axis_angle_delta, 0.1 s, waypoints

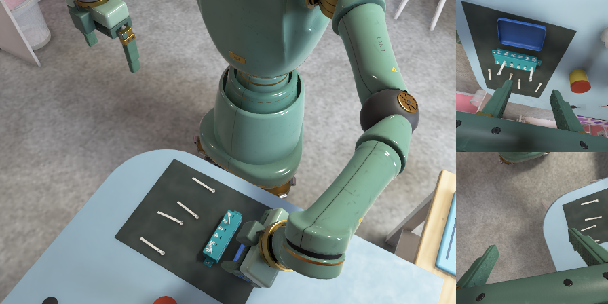R 518 -44 271, 0 0 -100, 0 100 0, 110. L 646 361 138, 7 -49 -87, 99 13 0, 60. Camera 822 470 771, -43 -33 -84, -61 80 0

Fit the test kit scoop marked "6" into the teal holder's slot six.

done
